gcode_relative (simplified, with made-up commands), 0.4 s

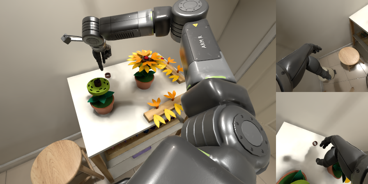R 559 -333 970, -7 1 -100, 78 -63 -6, 46, tips 15 16 124, 24 78 125, 7 78 125, -10 40 66, -22 39 59. L 416 260 1095, 0 -1 -100, -99 17 0, 96, tips 15 12 123, 21 -106 124, 4 -106 125, -13 -107 122, -28 -104 102. Base. Head -47 46. Camera 73 -58 1366, 44 -51 -74, -73 -69 4

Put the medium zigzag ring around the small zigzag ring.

T1 G91 G1 X48.5 Y-45.1 Z-63.5 A2.4 B1.1 C-11.3 S46.7
T2 G91 G1 X0.3 Y0.0 Z-0.1
